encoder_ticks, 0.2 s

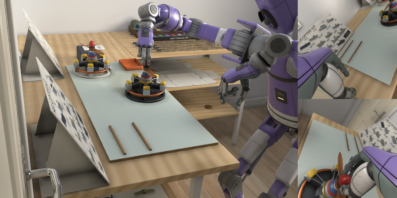R joints 148 102 -93 100 115 -84 -43, 384 -455 167, -1 0 -100, 70 71 0, 21, tips 15 29 124, 24 64 125, 6 64 125, -10 41 62. L joints 150 51 -95 121 99 -60 23, 462 70 214, 0 0 -100, -65 76 0, 18, tips 15 -25 125, 15 -70 126, 6 -44 74, -10 -40 66. Torso joints 312. Base. Camera 1300 679 675, -58 -70 -43, -79 62 6
3728,3206,987,3189,3359,1088,1554,21,15,29,124,24,64,125,6,64,125,-10,41,62,3760,2633,967,3421,3171,1360,2311,18,15,-25,125,15,-70,126,6,-44,74,-10,-40,66,312,0,0,2048

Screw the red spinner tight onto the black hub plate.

3690,3270,1047,3322,3206,1180,1893,6,17,43,119,23,57,123,5,57,122,-10,41,60,3763,2632,969,3420,3174,1357,2311,17,15,-25,125,15,-70,126,6,-43,74,-10,-40,65,310,0,0,2048
